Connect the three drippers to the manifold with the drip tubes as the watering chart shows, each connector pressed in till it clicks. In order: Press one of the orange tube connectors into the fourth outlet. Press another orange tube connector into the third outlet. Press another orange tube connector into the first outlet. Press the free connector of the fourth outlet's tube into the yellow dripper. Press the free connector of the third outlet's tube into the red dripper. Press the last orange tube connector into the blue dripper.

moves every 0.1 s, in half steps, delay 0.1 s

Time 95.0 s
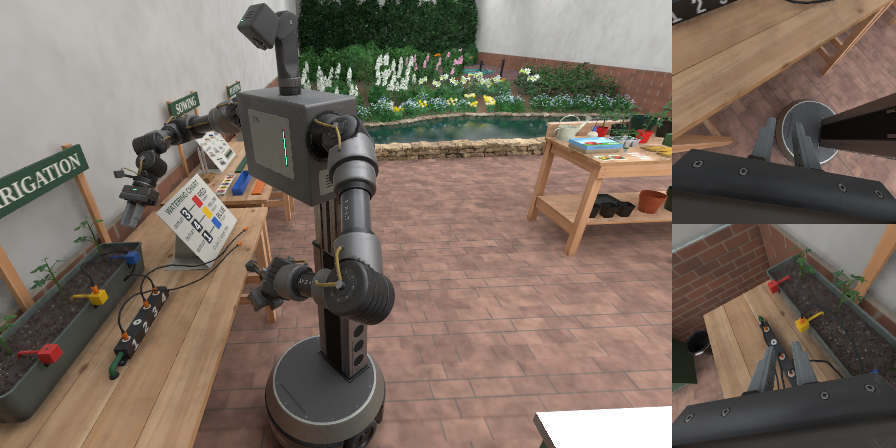C529 R328632487477569431405500532024e339583597 L437680445460581543574500568024e506606369

B491500500
B481500500
B471500500
B463500500
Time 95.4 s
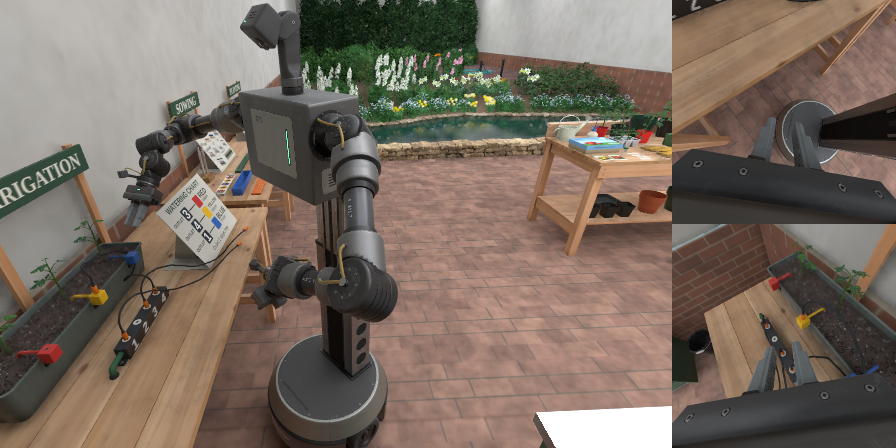C529 R331633490477569431405500532024e342583600 L441680448460581543574500568024e508605371

B454500500
B446500500
B441500501
B437500501
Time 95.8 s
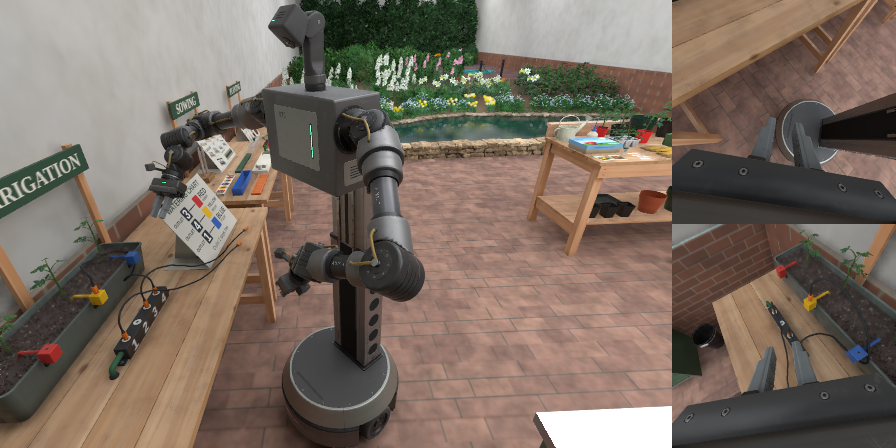C529 R347633504477569431405500532024e356583612 L457680462460581543574500568024e523605384

B434500500
B432500500
B431500500
B432500501
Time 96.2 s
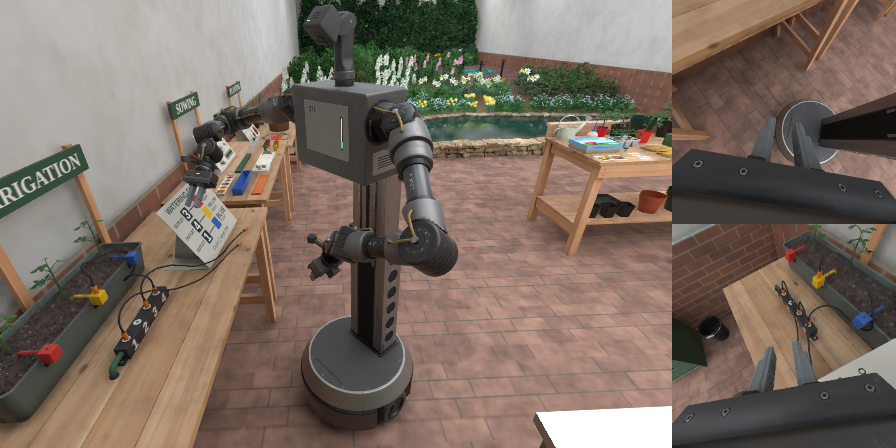C529 R370632523477569431405500532024e378583631 L479680481460581543574500568024e544605403

B435500501
B439500501
B445500500
B452500500
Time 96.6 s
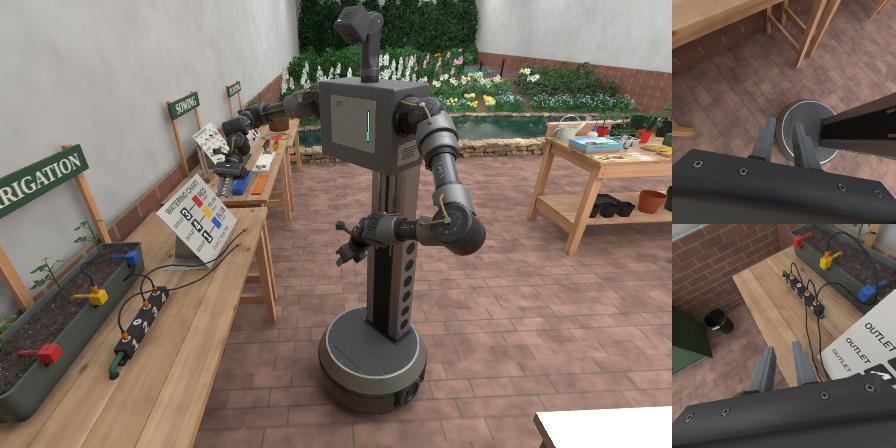C529 R391632541477569431405500531024e399583649 L500680499460581543573500568024e566605422

B459500500
B469500500
B477500500
B487500500
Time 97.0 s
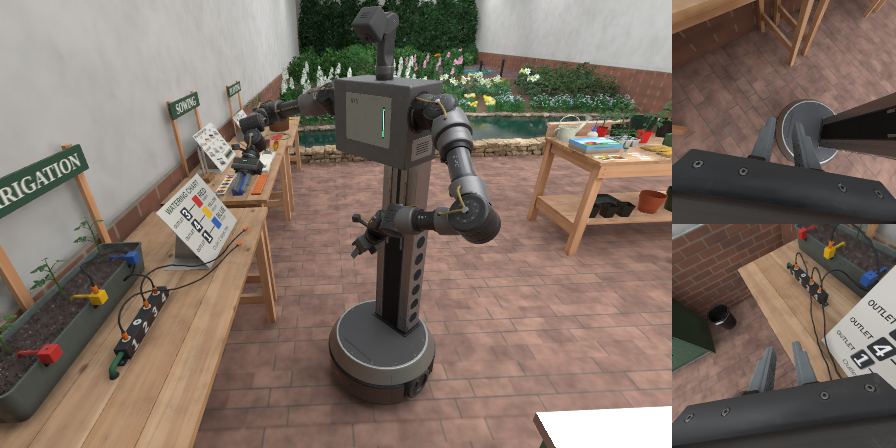C529 R403632552477569431405499531024e412583661 L512680510460581543573501568024e579605433

B497500498
B503500492
B507500483
B511500473
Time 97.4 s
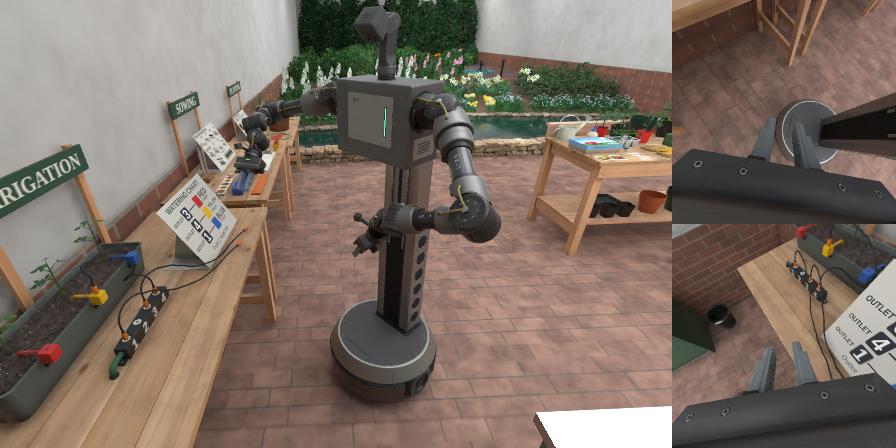C529 R403632555476569432406500533024e415583664 L512680511460581544574500567024e580605435

R499500504 B514500464
R499500504 L497500503 B517499456
B520499447
L497500500 B522499440
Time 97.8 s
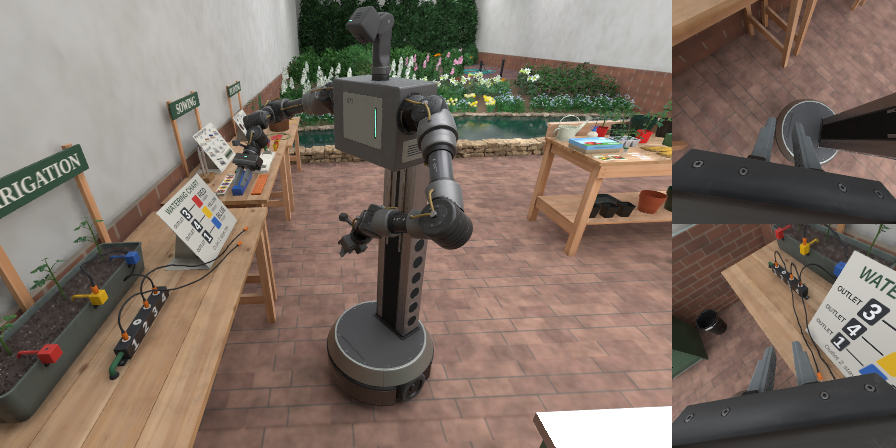C529 R396632568468569435410499544024e420583674 L499680512466581548582500558024e561605429

B525498434
R499500501 L499500501500502500500 B527498430
B528498426
R500500503 B529498423
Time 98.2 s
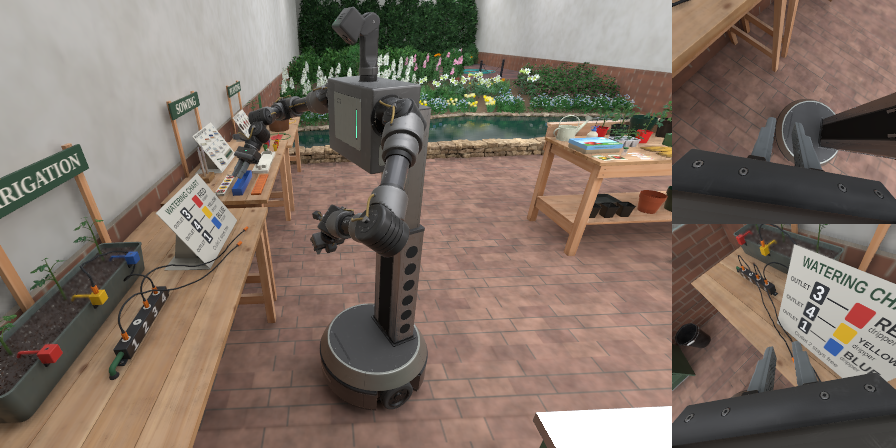C529 R388632593456569443421500561024e433583692 L477680518477581554592500539024e522605424

B531498419
B531498419
B531497419
B530497420
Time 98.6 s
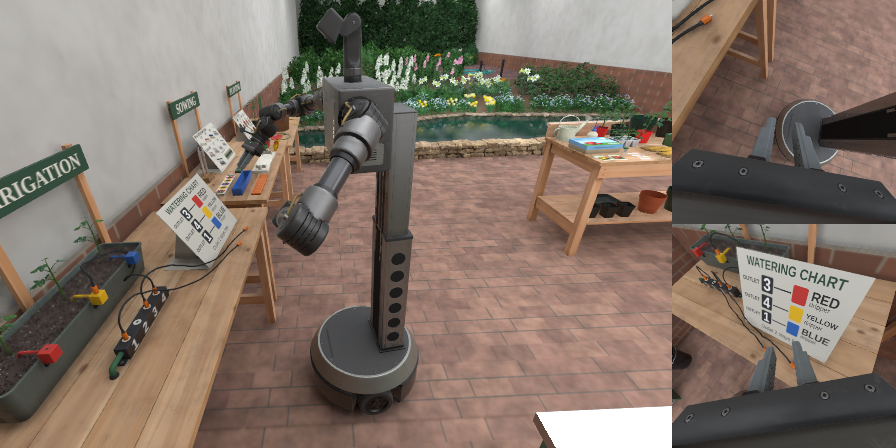C529 R385632625443569455438500578024e452583709 L453680530491581558599500516024e475605428

B529498423
B527498429
B526498432
B524498437
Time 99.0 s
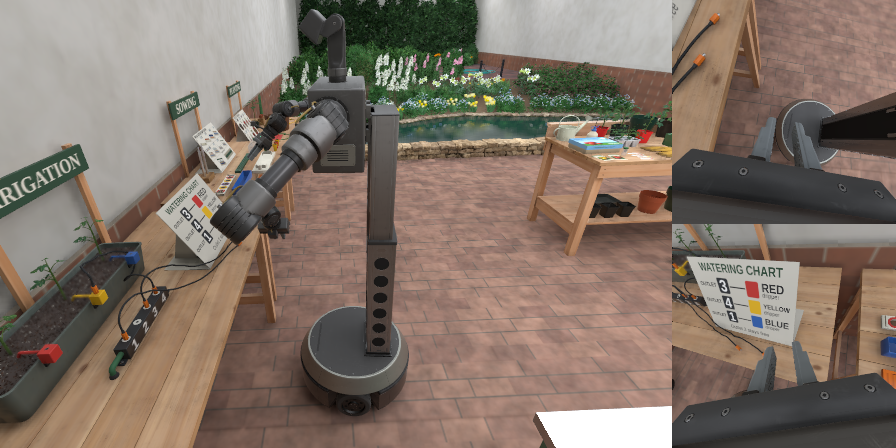C529 R390632654434569469457500590024e475583721 L435680546504581559600500493024e431605442

B521498445
B518499452
R501500499 L501498499 B516499460
B512499468
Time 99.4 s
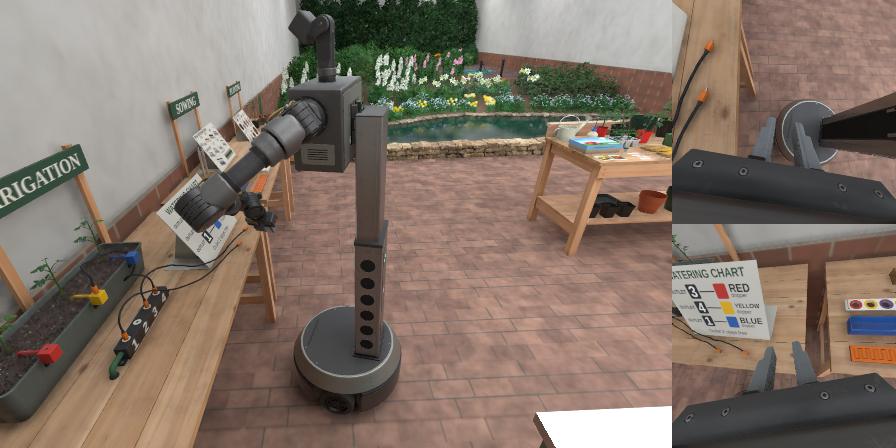C529 R397632674430569480472500596024e493583727 L423680560514581557597500477024e402605459

B508499477
R500498497 L503500497 B505499487
R501498496 L503500497500498500500
hold
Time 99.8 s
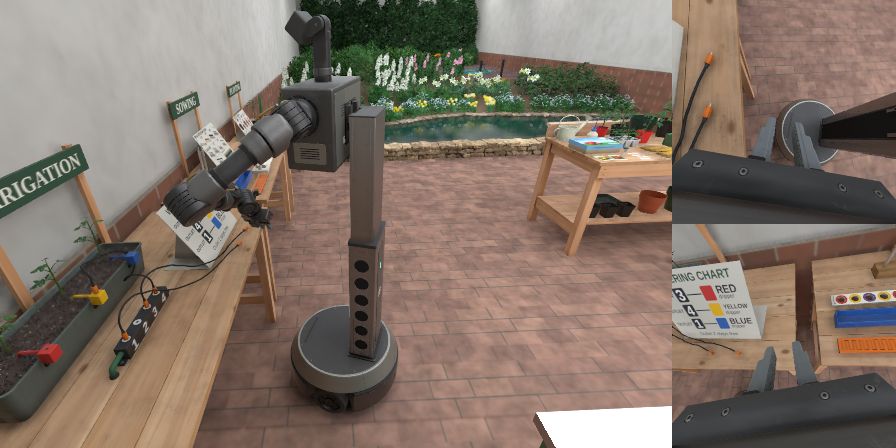C529 R400633681429569484478500598024e500583728 L420680565517581556596500472024e390605468

R500498497
hold
hold
hold
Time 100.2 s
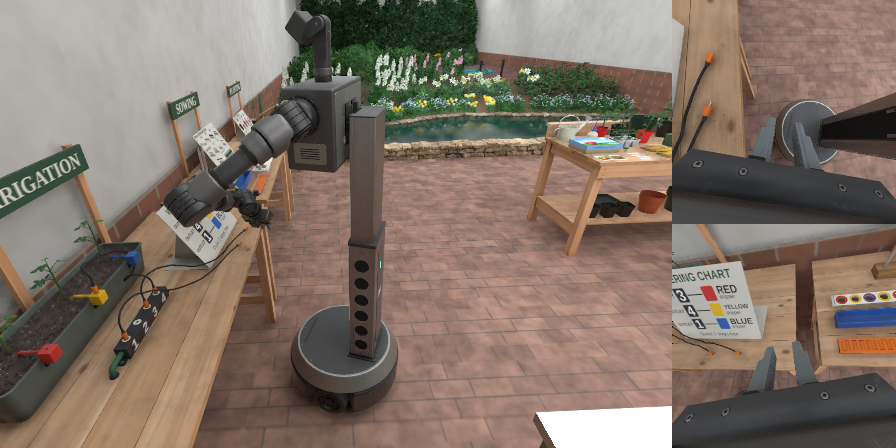C529 R400632680429569484478500598024e500583728 L420680565516581557596500472024e391606467

hold
hold
L485500516 B500500500
L468498536
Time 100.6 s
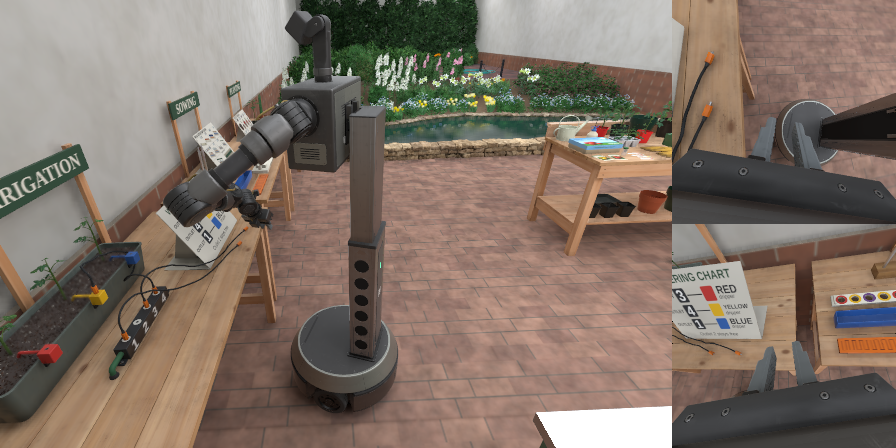C529 R400632680429569484478500598024e500583728 L420680565516581556596500472024e391606468

L445498561
L432500578500502500500
L424500587
L424500587e463490585
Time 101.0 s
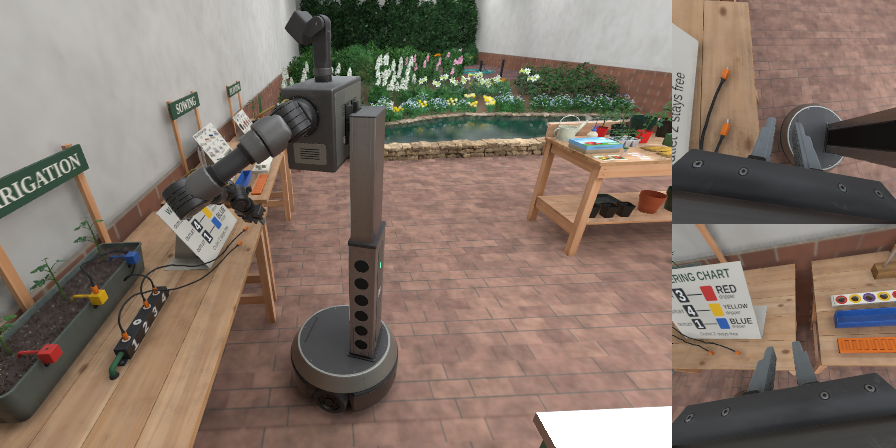C529 R400632680429569484478500598024e500583728 L409680578517581557596500471024e385605478

L424502587e467490587
L424506587503500500500e475492588
L425514586
L428524583
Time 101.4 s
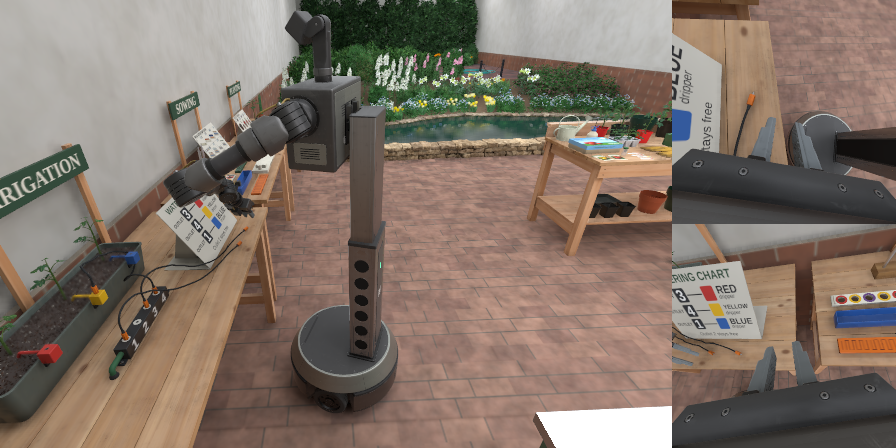C529 R400632680429569484478500598024e500583728 L393681596518580557596500471024e379604495

L437544578
L450560568
L471560544
L487546520
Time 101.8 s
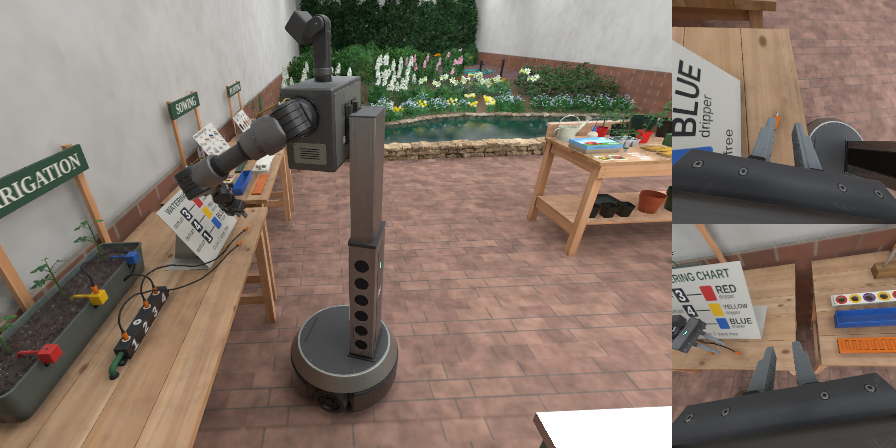C529 R400632680429569484478500598024e500583728 L381690611518580558596500471024e379607514

L497528503
L501510499501502501500
hold
L500500500500500500500
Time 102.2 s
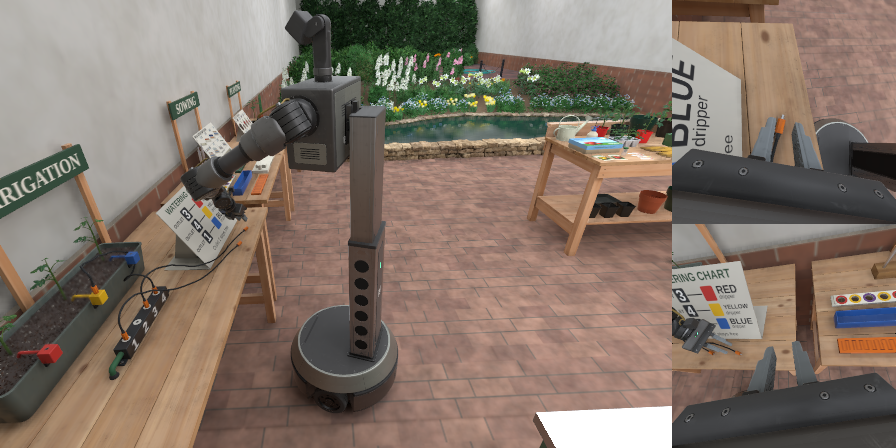C529 R400632680429569484478500598024e500583728 L381695612518580558595500470024e381610519

L500500500
hold
hold
hold
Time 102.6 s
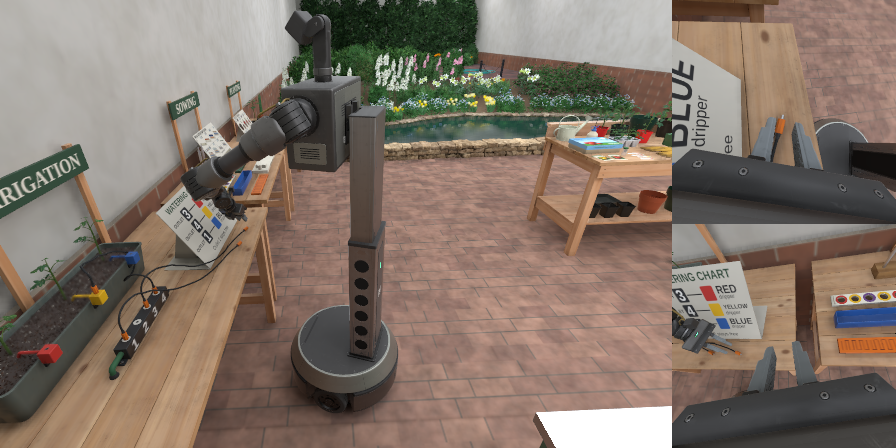C529 R400632680429569484478500598024e500583728 L381695612518580558595500470024e381610519

L502518504507502498500
L502536510515504495500
L505550510519506493500
L503548508519506493500
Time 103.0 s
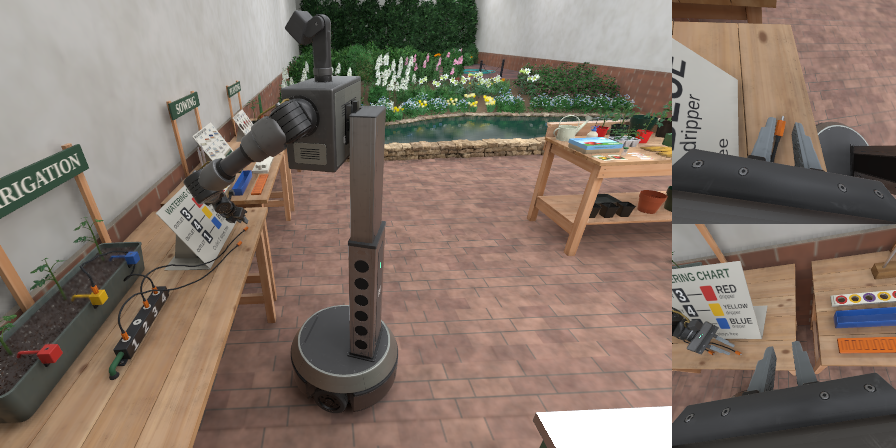C529 R400632680429569484478500598024e500583728 L381700613521575562595500469024e383613519

L503544506
L501534501506500500500
L500522500
L500514497
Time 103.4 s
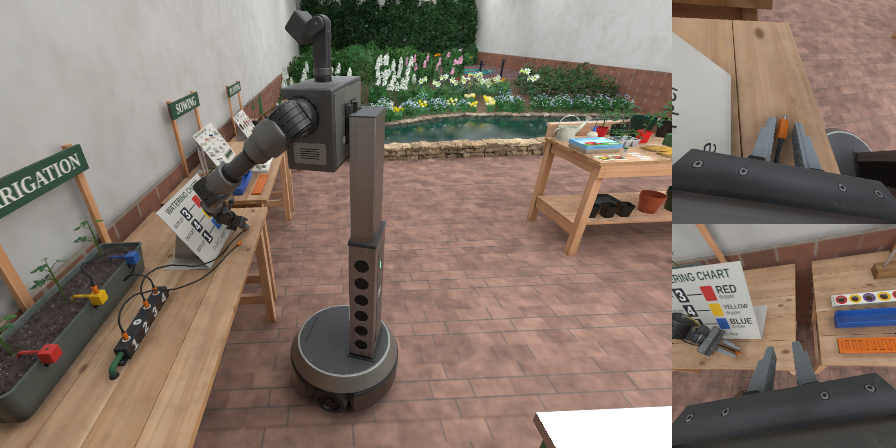C529 R400632680429569484478500598024e500583728 L382708614524570567594500467024e388619523

L500506500500500500500
L500502500
hold
hold
L500500500500500500476
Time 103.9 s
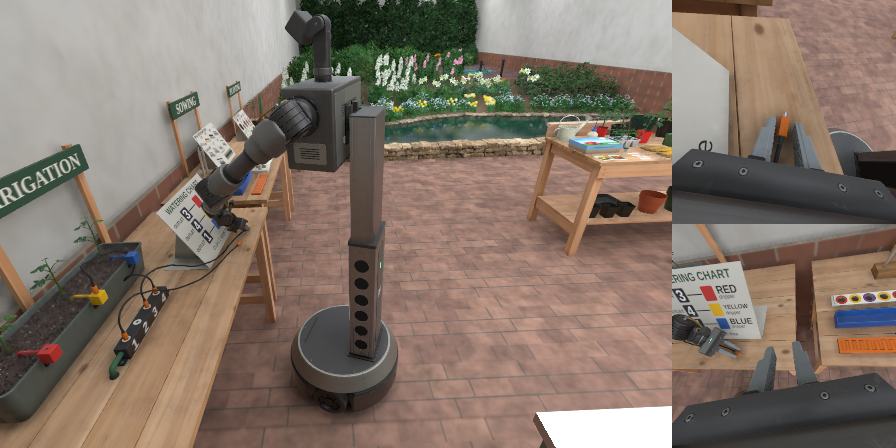C529 R400632680429569484478500598024e500583728 L382709614524570567594500467024e388620524

hold
hold
hold
hold
hold
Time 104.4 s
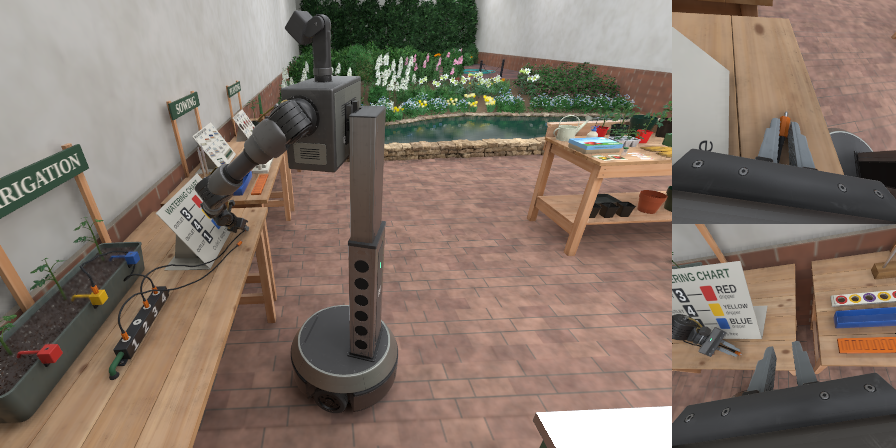C529 R400632680429569484478500598024e500583728 L382709614524570567594500467013e388620524

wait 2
L499480499500500503500
L497462497503500506500
L492452488509500517500e480482439
L489452476514498529500e486486420
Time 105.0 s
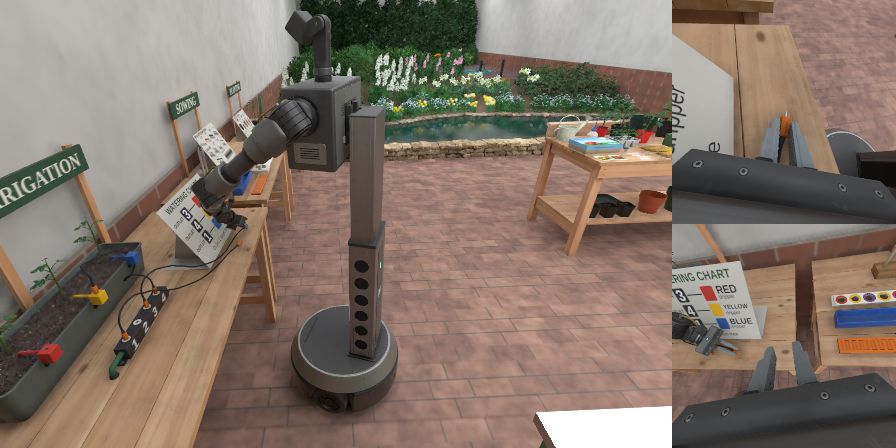C529 R400632680429569484478500598024e500583728 L381704614522570568594503467013e387618521

L482446460516498536500
L478442447516498539500
L472440429512496540500
L469440418508496539500
